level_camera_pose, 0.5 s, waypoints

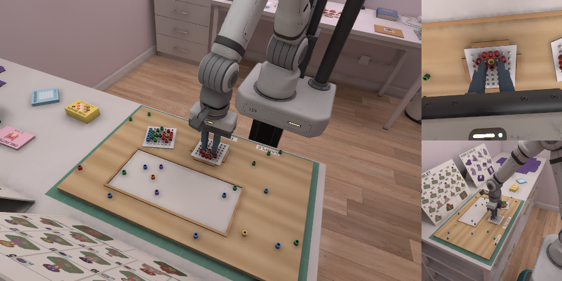R 38 486 486, 0 100 1, -93 0 37, 18. Camera 528, 6 69 72, 100 -8 0
R510622371500600501407500537018

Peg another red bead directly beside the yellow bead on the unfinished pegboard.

R504620370500600501407500537019
